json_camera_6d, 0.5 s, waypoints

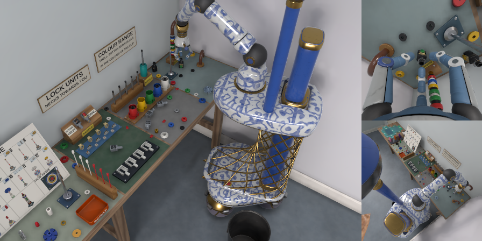R 8 -383 2146, 0 70 71, -96 -19 19, 36, tips 0 -26 147, 22 13 147, -23 13 147. Base. Camera 1376, 0 -69 -72
{"arm": {"position": [0.008, -0.383, 2.146], "rotation": [-0.268, 0.690, -0.673, -0.964, -0.188, 0.190], "gripper": 0.036, "thumb": [0.000, -0.026, 0.147], "index": [0.022, 0.013, 0.147], "middle": [-0.023, 0.013, 0.147]}, "base": [0.000, 0.000, 0.000]}

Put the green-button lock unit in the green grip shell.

{"arm": {"position": [0.004, -0.392, 2.163], "rotation": [-0.305, 0.687, -0.659, -0.952, -0.223, 0.208], "gripper": 0.036, "thumb": [0.000, -0.026, 0.147], "index": [0.022, 0.013, 0.147], "middle": [-0.022, 0.013, 0.147]}, "base": [0.000, 0.000, 0.000]}
